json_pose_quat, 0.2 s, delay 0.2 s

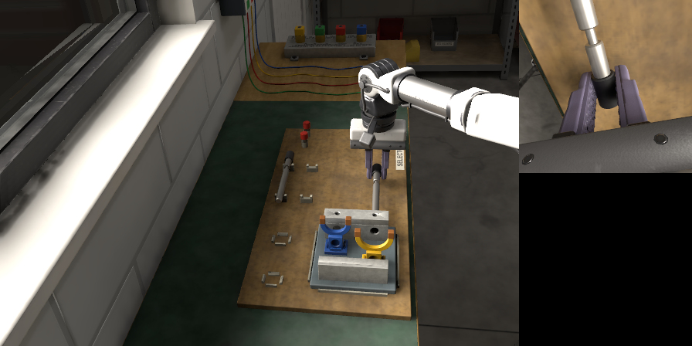R 603 104 45, 0 0 -100, 100 4 0, 19. Camera 548 1147 782, 24 -79 -57, -97 -23 -9
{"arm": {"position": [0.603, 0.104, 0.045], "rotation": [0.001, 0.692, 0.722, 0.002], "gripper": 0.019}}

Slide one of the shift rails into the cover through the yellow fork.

{"arm": {"position": [0.603, 0.112, 0.047], "rotation": [-0.001, 0.695, 0.719, 0.006], "gripper": 0.000}}
